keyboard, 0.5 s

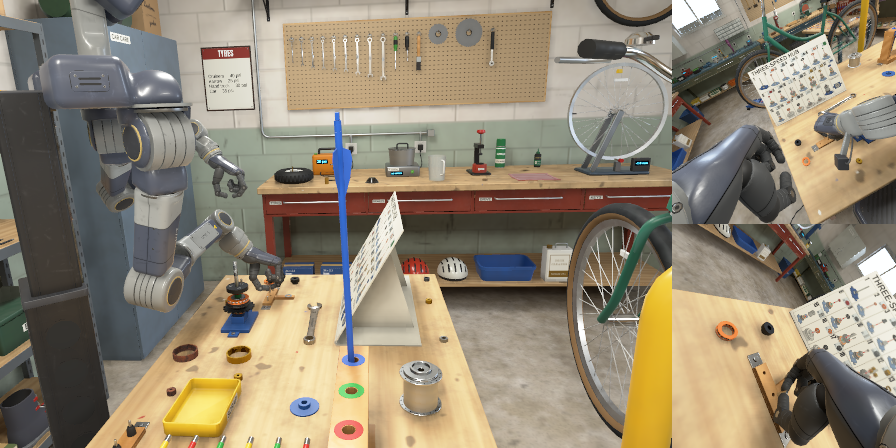R -195 510 1211, 14 97 -18, 90 -5 44, 0, tips 17 37 106, 19 53 107, 7 44 68, -10 41 60, -21 40 55. L -325 281 1376, -2 97 -26, -99 1 11, 5, tips 17 -33 106, 18 -61 108, 7 -44 74, -10 -40 66, -21 -39 60. Base. Camera 1393, -1 26 97, 100 3 0

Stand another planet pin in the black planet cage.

R> a17 r19 s6 q16
